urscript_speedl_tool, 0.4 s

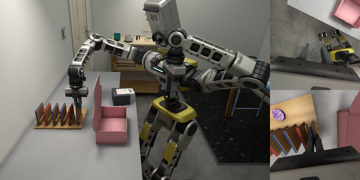R -287 590 956, 0 100 0, 100 0 3, 7. L 153 358 715, 0 100 0, -21 0 98, 40. Base. Camera 698, 2 45 89, 100 -4 0

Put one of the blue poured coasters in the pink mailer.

speedl(in_tool([0.007, 0.005, -0.225, 0.00, 0.00, -0.04]), a=5) # right
rq_move(255) # right
speedl(in_tool([0.000, 0.000, 0.000, 0.00, 0.00, 0.00]), a=5) # left
rq_move(163) # left
set_base([0.000, 0.000, 0.000])
